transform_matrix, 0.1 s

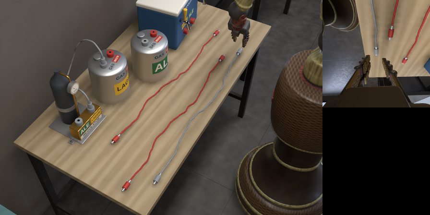R 407 -237 117, -8 -41 -91, 98 -21 0, 39. Base. Camera 314 1349 1460, 19 -61 -77, -96 -29 -1
matrix: 0.190 0.978 -0.082 0.407 0.889 -0.207 -0.409 -0.237 -0.417 0.004 -0.909 0.117; gripper: 0.039
base: 0.000 0.000 0.000

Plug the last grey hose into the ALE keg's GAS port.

matrix: 0.191 0.978 -0.082 0.407 0.886 -0.208 -0.414 -0.238 -0.422 0.007 -0.907 0.110
